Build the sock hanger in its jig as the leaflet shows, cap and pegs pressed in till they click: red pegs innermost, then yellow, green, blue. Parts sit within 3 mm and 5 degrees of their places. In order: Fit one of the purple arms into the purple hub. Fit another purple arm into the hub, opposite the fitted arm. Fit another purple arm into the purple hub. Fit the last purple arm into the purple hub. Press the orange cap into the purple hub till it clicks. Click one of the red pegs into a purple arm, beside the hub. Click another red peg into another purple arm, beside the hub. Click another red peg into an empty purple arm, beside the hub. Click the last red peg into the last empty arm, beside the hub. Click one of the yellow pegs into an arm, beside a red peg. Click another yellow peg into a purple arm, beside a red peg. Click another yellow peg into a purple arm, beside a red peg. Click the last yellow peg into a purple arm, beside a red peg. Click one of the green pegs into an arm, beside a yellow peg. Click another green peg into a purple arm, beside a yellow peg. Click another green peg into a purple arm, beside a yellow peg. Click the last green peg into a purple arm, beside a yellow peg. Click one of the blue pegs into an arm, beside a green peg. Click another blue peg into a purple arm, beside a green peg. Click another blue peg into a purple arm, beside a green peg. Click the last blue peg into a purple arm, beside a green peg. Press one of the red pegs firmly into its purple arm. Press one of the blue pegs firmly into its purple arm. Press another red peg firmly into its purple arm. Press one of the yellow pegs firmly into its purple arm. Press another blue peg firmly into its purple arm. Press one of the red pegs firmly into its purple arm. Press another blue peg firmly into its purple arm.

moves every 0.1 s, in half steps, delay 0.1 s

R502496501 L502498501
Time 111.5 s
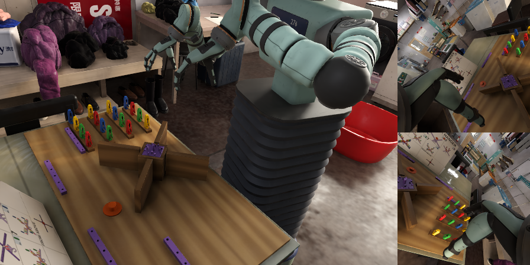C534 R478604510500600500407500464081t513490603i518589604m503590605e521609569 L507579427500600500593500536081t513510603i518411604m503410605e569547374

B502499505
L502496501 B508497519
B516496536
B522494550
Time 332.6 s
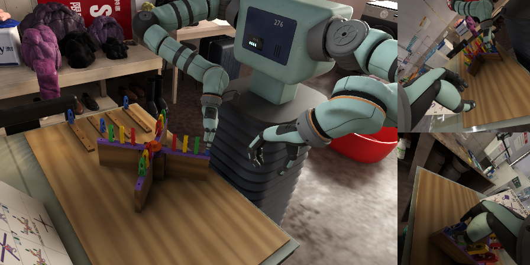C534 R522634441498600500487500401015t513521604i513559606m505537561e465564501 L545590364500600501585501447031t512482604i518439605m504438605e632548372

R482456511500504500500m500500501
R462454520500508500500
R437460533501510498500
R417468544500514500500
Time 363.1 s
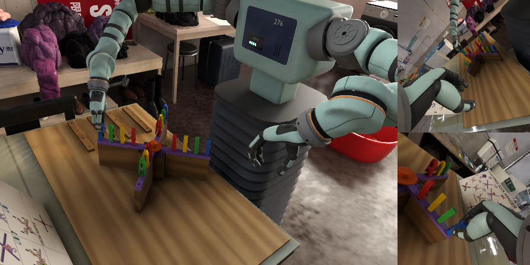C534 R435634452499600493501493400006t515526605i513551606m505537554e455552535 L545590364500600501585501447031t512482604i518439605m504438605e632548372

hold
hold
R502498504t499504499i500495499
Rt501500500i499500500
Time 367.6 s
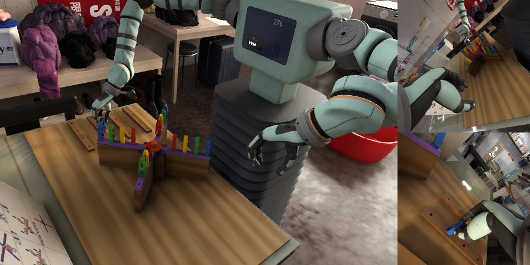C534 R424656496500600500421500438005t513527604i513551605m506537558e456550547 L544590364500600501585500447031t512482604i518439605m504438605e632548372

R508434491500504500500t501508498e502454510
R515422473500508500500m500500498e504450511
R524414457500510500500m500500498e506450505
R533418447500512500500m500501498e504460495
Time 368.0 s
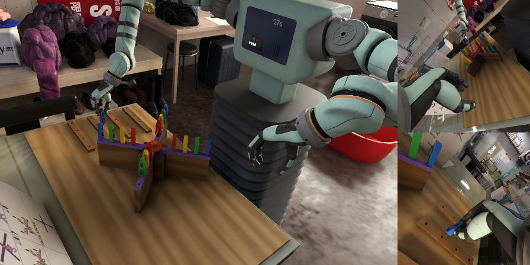C534 R425643492499600500419500441005t513527604i513552606m506537555e456540549 L545590364500600501585500447031t512482604i518439605m504438605e632548372

R536422436500514500500e501464477
R539432431501516498500e498468456
R540438426501518498500t501507498e498468441
R545444423500520500500e502468425
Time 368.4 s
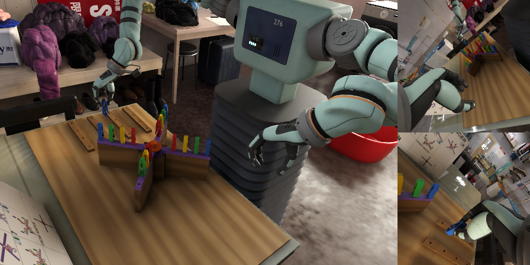C534 R433626479500600500413500450006t513527604i513552606m506538553e457532545 L545590364500600501585500447031t512482604i518439605m504438605e632548372

R547450421500520500500i501493497m500500501e505472417
R545454420500518500500e511474414
R545456417500520500500e517474407
R548462417500520500500e524480402
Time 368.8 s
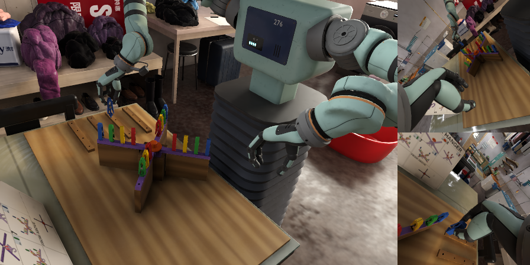C534 R443615461500600500407500464006t513526604i513552605m506538554e458525528 L545590364500600501585500447031t512482604i518439605m504438605e632548372

R549466416500520500500
R550474414500522500500
R549480413500522500500
R549486413500520500500
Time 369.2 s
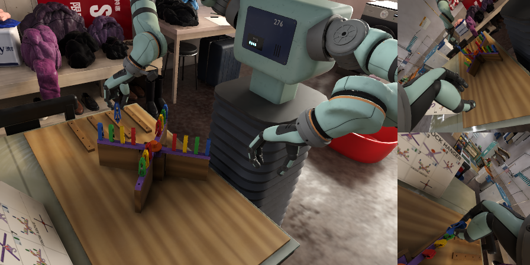C534 R453609441500600501402500480006t513526604i513552605m506538554e465521506 L545590364500600501585500447031t512482604i518439605m504438605e632548372

R549494413498520499500
R548506414497522500500
R548520417499522502500
R544538424500518500500
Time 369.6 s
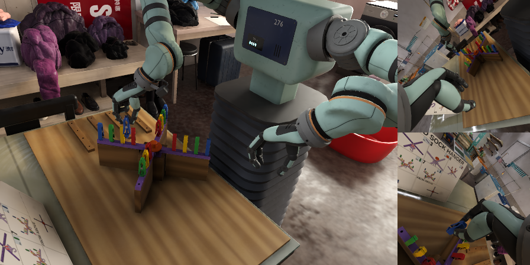C534 R464608421501600501400501497006t513526604i513552605m506538554e477526485 L545590364500600501585500447031t512482604i518439605m504438605e632548372

R539554433499516502500
R528568453499512502500
R515572473497506500500
R506554490496502502500
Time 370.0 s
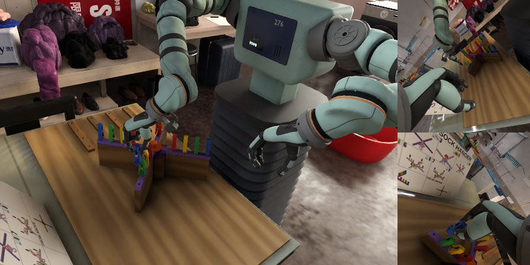C534 R473620405501600502400501510006t513526604i513552605m506538554e491543470 L545590364500600501585501447031t512482604i518439605m504438605e632548372

R500532500
R499516504
R499508504e500522500
Re499518502
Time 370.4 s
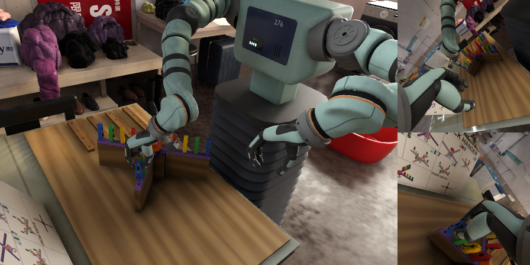C534 R474629403500600501401500511006t513526604i513552605m506538554e495551468 L545590364500600501585501447031t512482604i518439605m504438605e632548372

hold
R500498503
hold
hold
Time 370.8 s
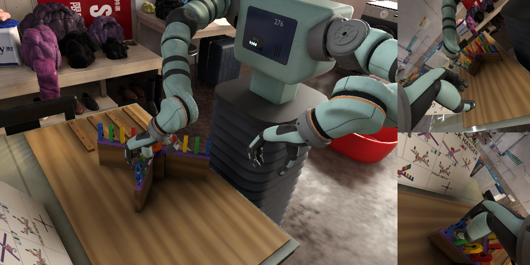C534 R474630403500600500401500511006t513526604i513552605m506538554e495553469 L545590364500600501585501447031t512482604i518439605m504438605e632548372

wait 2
R499496504
hold
R500496506
R500496506500502500500
hold
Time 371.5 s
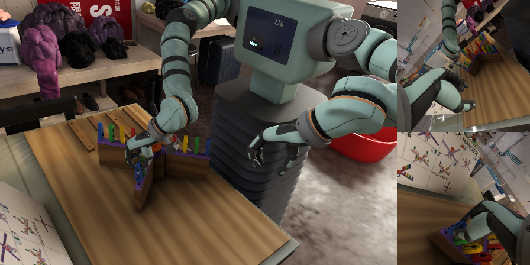C534 R474630403500600500401500511006t513526604i513552605m506538554e495553469 L545590364500600501585501447031t512482604i518439605m504438605e632548372

hold
R502500504501500498500e502514501
R500504506501502496500e499524502
R500504506e500520503
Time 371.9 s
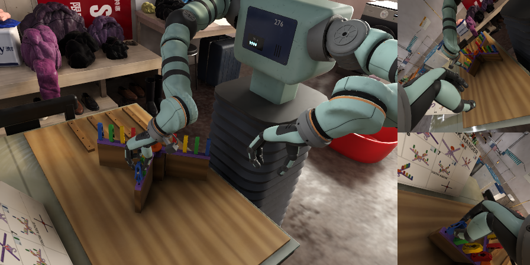C534 R474630403501600501401501512006t513526604i513552605m506538554e495554469 L545590364500600501585501447031t512482604i518439605m504438605e632548372

R499502504500500500500e502514504
R500502506e503514500
R502502504e503514500
Re503512500
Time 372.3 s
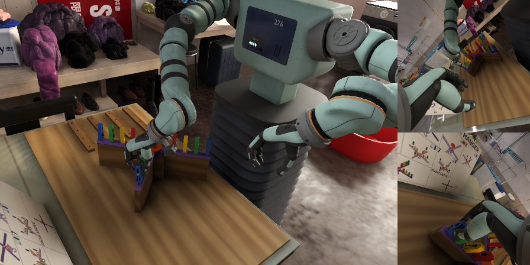C534 R474632404502600501401502512006t513526604i513552605m506538554e494557470 L545590364500600501585501447031t512482604i518439605m504438605e632548372

hold
hold
hold
R500498503t501513496i502489497
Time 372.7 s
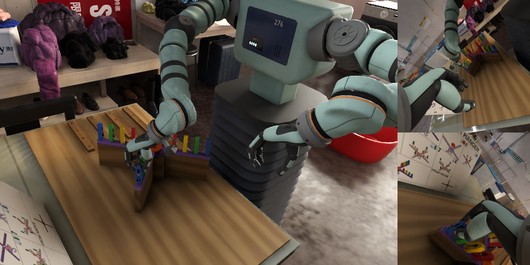C534 R474632404502600501401502512004t513528604i513550604m506538554e494558470 L545590364500600501585501447031t512482604i518439605m504438605e632548372

R502500501503498500500t502522491i503480492e510516498
R502504501t503526488i504475488e513522498
R502508504m500500499e510520498
R502510504t507524489e510518501
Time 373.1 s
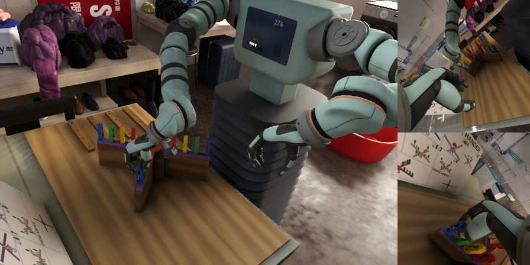C534 R474633403502600503401501511001t509530603i516549605m506538554e495561470 L545590364500600501585501447031t512482604i518439605m504438605e632548372

R502512504e510520498
R502514504t511524489m500500499e511520499
Re508514499
hold
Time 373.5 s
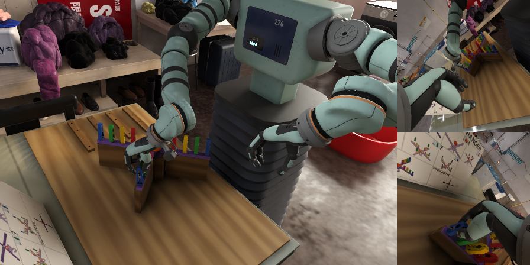C534 R473634403502600503401501511001t509529603i515549604m506538553e496564470 L545590364500600501585501447031t512482604i518439605m504438605e632548372

hold
Rt510526488i503477489
Rt511524489i503479490
R502500504t511519493i502484494
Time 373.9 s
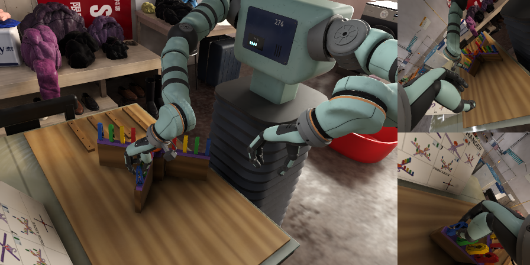C534 R473634403502600503401501511002t509529604i514549605m506538553e496564470 L545590364500600501585501447031t512482604i518439605m504438605e632548372

R502498504t511516494i502488495
R502498504t508514495i501490496
Rt506512496i499490496
Rt504510497i500490497
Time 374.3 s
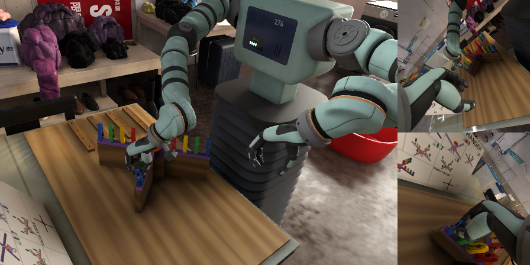C534 R474634403502600503401502511004t514528604i514551605m506538553e496563470 L545590364500600501585501447031t512482604i518439605m504438605e632548372

Rt502509498i500491498
Rt501509498i500492498
Rt502509498
Rt502508498i501493498
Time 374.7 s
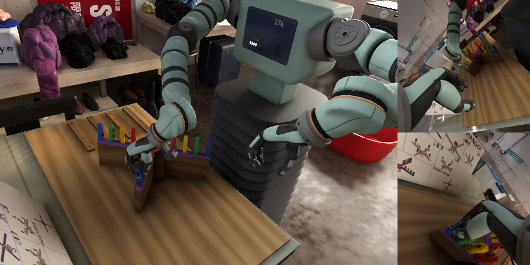C534 R474634403502600503401501511006t515527605i513552605m506538553e495563470 L545590364500600501585501447031t512482604i518439605m504438605e632548372

R499500504500496500500
R499500504500492500500t501508498
R500500506500490500500m500500501e489508506
R502500504500488500500e488510511
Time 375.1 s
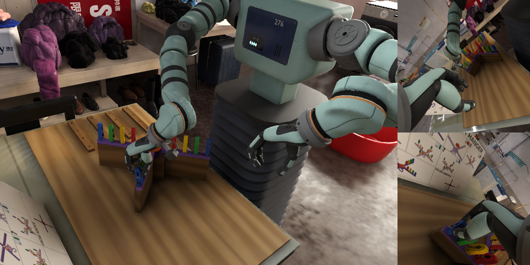C534 R474634403502600503400501507006t515526605i513552605m506538553e494563471 L545590364500600501585501447031t512482604i518439605m504438605e632548372

R500500503500490500500
R500498503500492500500t500508498
hold
R500500503
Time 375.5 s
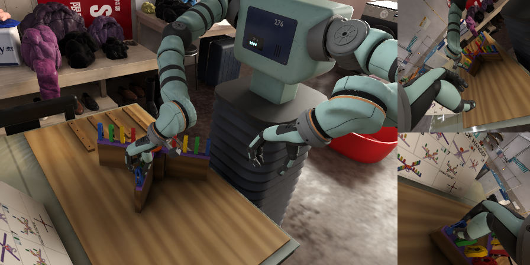C534 R474634403501600503400501500006t515526605i513552605m506538553e492564473 L545590364500600501585501447031t512482604i518439605m504438605e632548372

hold
hold
R500498503498496499500
R500498503498492499500t499508498
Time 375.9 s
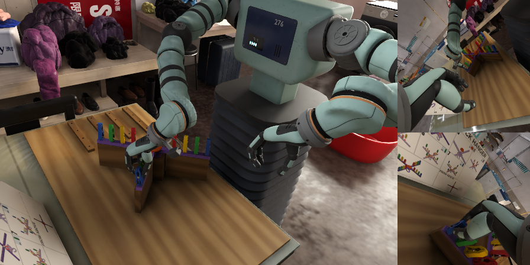C534 R474634403501600503400501500006t515526605i513552605m506538553e492564473 L545590364500600501585501447031t512482604i518439605m504438605e632548372

R499500504500490500500
R500500503500490500500
R500498503500492500500
R500498503500494500500t498508498
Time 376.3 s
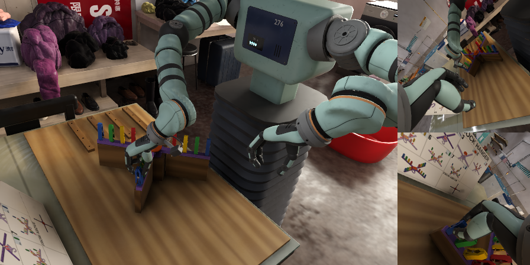C534 R474634403501600503400502493006t515526605i513552606m506538553e489563474 L545590364500600501585501447031t512482604i518439605m504438605e632548372

R500500503
hold
hold
R500498503500496500500
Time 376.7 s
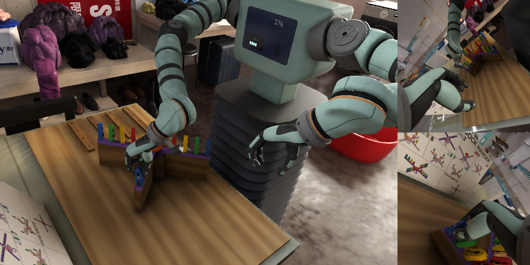C534 R474634403501600503400501491006t514526605i513552606m506538553e489563474 L545590364500600501585501447031t512482604i518439605m504438605e632548372

R500498503500492500500
R500500503500490500500
R500500503500490500500
R499498504498492499500
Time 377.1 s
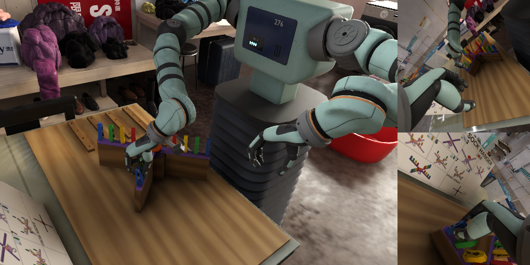C534 R474634403501600504401501485006t514526605i513552606m506538553e488563475 L545590364500600501585501447031t512482604i518439605m504438605e632548372

R499498504498494499500t497507498
R500500503
hold
hold
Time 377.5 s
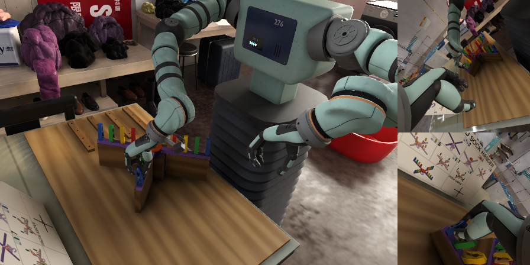C534 R474634403501600503402502482006t513526605i513552606m506538553e486563476 L545590364500600501585501447031t512482604i518439605m504438605e632548372

hold
R499498504
R496496505500502500500
R495496503500504500500
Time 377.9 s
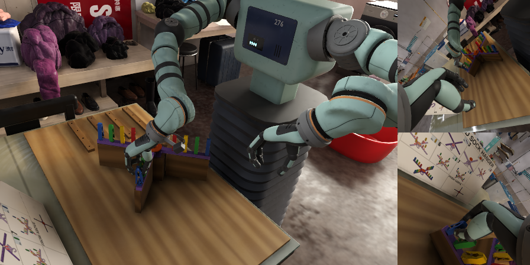C534 R473634403501600503402502482006t512526605i513552606m506538553e486563476 L545590364500600501585501447031t512482604i518439605m504438605e632548372

R496496505500504500500t500506498i501494498
Rt500502500i500498500
R500496503t500499500i500501500
Rt500499500i500501500
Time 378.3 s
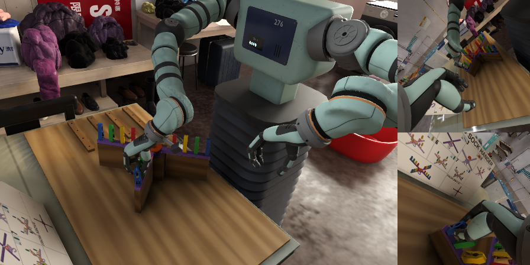C534 R473634403501600503401502484007t512526605i513553606m506538553e486563476 L545590364500600501585501447031t512482604i518439605m504438605e632548372

Rt500498500i500502500
Rt500498500i500502500
Rt500495500i500505500m500500501
Rm500498503
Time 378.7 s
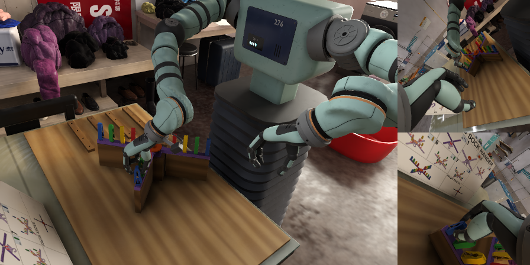C534 R473634403501600503401502484010t512523605i513555606m506538553e486563476 L545590364500600501585501447031t512482604i518439605m504438605e632548372

Rm500499503
Rm500500505
Rt501500500m500500505
Rm500500505
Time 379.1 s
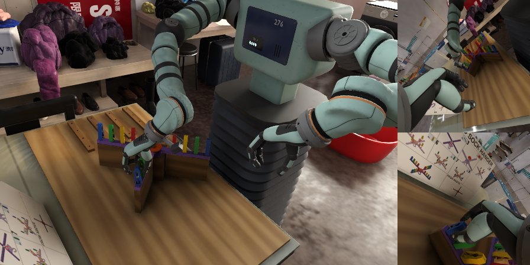C534 R473634403501600503401502484015t512520605i513559606m506537558e486563476 L545590364500600501585501447031t512482604i518439605m504438605e632548372

hold
hold
R499492504
R499478504
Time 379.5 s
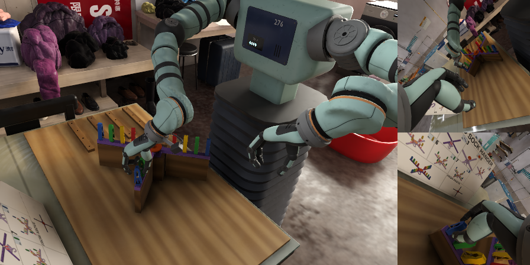C534 R473634403501600503401502484015t513520605i513559606m506536562e486563476 L545590364500600501585501447031t512482604i518439605m504438605e632548372

R500464506
R497450519500492500500
R490440536500482500500
R478440563500470500500
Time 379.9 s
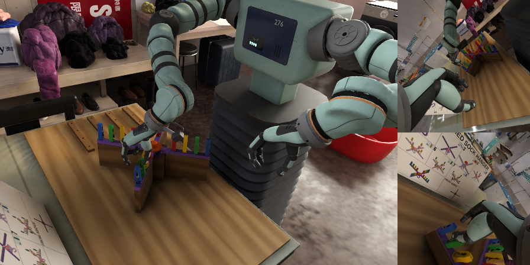C534 R472625406501600503402502480015t513520605i513559606m506536562e482558478 L545590364500600501585501447031t512482604i518439605m504438605e632548372

R469446584500458500500
R467454596500450500500e420456614
R468462602500448500500
R468468604500446497500
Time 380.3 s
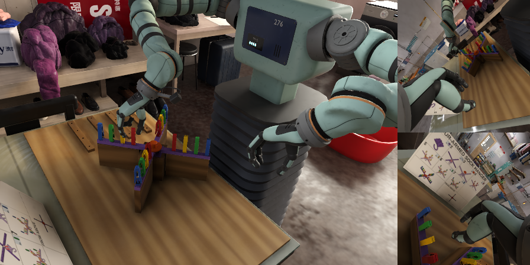C534 R465614424499600502414500449015t513520605i513559606m506536562e464547499 L545590364500600501585501447031t512482604i518439605m504438605e632548372

R466472603500446497500
R465478605501446498500
R465482605501446498500
R465488607501444498500
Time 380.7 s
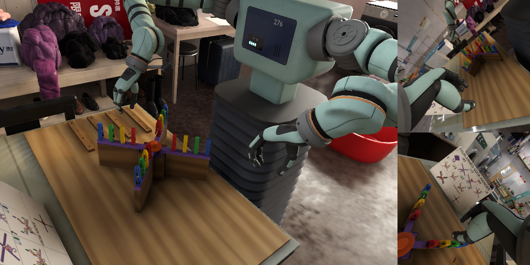C534 R458609446499600502442501418015t513520605i513559606m506536562e455543530 L545590364500600501585501447031t512482604i518439605m504438605e632548372

R465492607500444497500
R464494606500444497500
R464498606500444497500
R462504605500446497500
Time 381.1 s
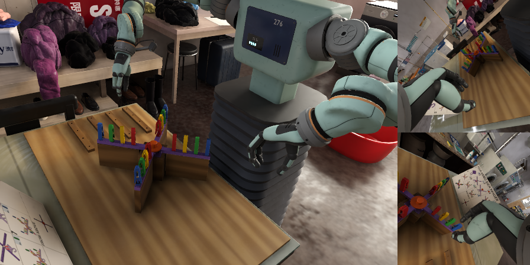C534 R450608470499600501482501402015t513520605i513559606m506536562e459537557 L545590364500600501585501447031t512482604i518439605m504438605e632548372

R463510601498446499500
R469522594498448499500
R472532584498456499500
R481534555500470497500
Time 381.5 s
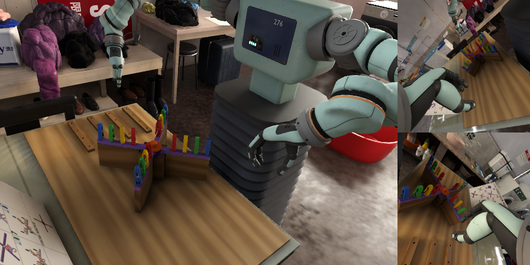C534 R443612491499600500521500402015t513520605i513559606m506536562e465538572 L545590364500600501585501447031t512482604i518439605m504438605e632548372

R491528526501486498500
R498518511
R502508504500498500500e498498493
R502502501e497498495
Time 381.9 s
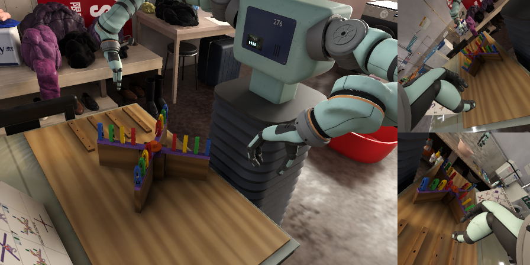C534 R441618496500600500531500405015t513520605i513559606m506536562e465542573 L544590364500600501585500447031t512482604i518439605m504438605e632548372

hold
hold
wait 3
R503498500
hold
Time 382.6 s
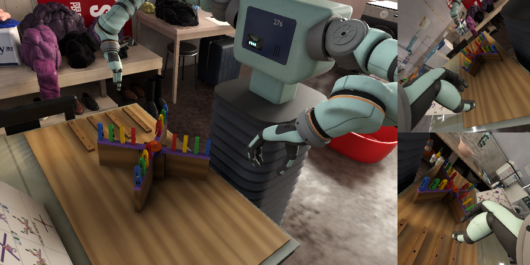C534 R441618496500600500532500405015t513520605i513559606m506536562e465542573 L545590364500600501585500447031t512482604i518439605m504438605e632548372

R503498500
hold
hold
R505478491500506500500
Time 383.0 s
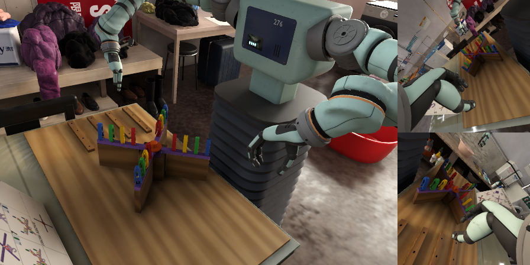C534 R441618496500600500532500405015t513520605i513559606m506536562e465542573 L545590364500600501585500447031t512482604i518439605m504438605e632548372

R510458477500514500500
R519454453500526500500
R527460429502540501500
R532470414502548501500
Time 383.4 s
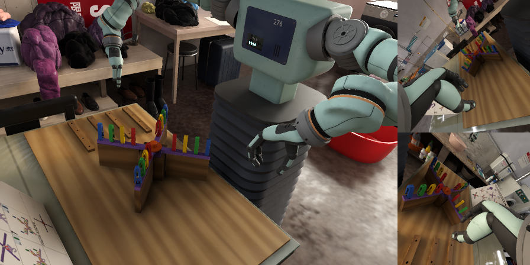C534 R443611488500600500516500401015t513520605i513559606m506536562e465538572 L545589364500600501585500447031t512482604i518439605m504438605e632548372

R536478407500552500500
R537486405498552499500
R537492405499552502500
R534496405499554502500e473512406
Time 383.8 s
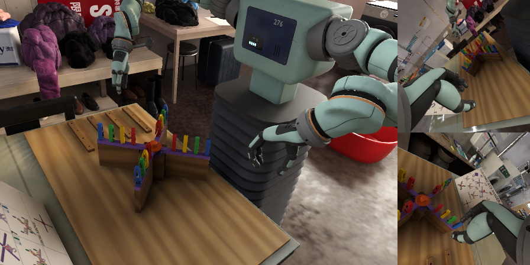C534 R451607467501600501477502403015t513520605i513559606m506536562e460534559 L545590364500600501585500447031t512482604i518439605m504438605e632548372

R534498405496556502500e478520391
R534502405497554503500e487524380
R534508405499554502500e498520371
R534508405499554502500e511518364
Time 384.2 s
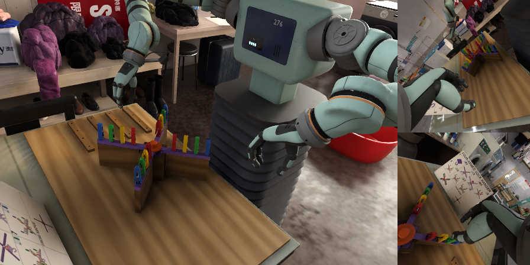C534 R458608446501600500440501420015t513520605i513559606m506536562e455537536 L545590364500600501585500447031t512482604i518439605m504438605e632548372

R534514408500552503500e525520363
R536520409500552503500
R535524411500552500500
R532530414500552500500
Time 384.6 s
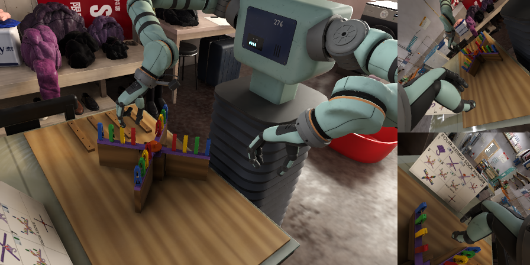C534 R466612424500600500413500450015t513520605i513559606m506536562e461541506 L545590364500600501585500447031t512482604i518439605m504438605e632548372

R531536418500550503500
R529542430500542503500
R524546444500532500500
R516538469500520500500
